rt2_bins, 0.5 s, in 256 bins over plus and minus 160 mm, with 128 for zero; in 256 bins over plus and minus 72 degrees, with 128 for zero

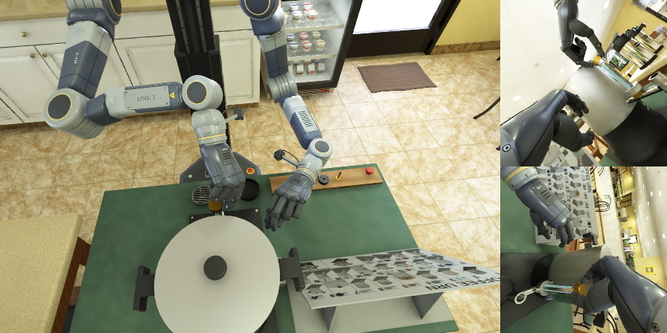R 539 62 282, 33 -37 -87, 75 66 1, 12, tips 25 28 124, 16 67 125, 6 45 63, -10 43 56, -22 42 51. L 566 194 187, 69 -39 -61, -41 48 -78, 35, tips 15 -21 124, 24 -71 126, 7 -72 125, -10 -40 66, -21 -39 60. Base. Camera 830 113 807, -59 4 -81, 10 100 -2

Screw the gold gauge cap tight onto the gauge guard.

0 128 128 128 128 128 128 179 121 117 128 127 136 128 128 126 134 128 127 133 128 127 132 128 128 128 128 128 128 160 128 128 128 128 128 128 128 128 128 128 128 128 128 128 128 128 128 128
